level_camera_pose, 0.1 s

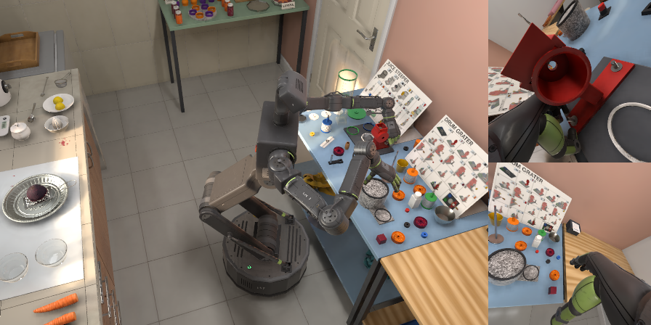R 559 1268 1099, 0 100 0, 99 0 -13, 96, tips 15 -12 123, 21 106 124, 4 106 125, -13 107 122, -28 104 102. L 789 1547 1633, 17 99 1, -9 1 100, 17, tips 17 -24 107, 17 -69 107, 6 -43 73, -10 -40 63, -22 -40 57. Base. Camera 1569, 0 72 69, 100 0 0
R640817525500600500599500487096t500500500i500500500m500500500r500500500l500500500 L697887658517599501491501600017t500500500i500500500m500500500r500500500l500500500 B500500500

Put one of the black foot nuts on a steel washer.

L698881658517599501491501600018t500500499i500499500m500500501r500500501l501500502
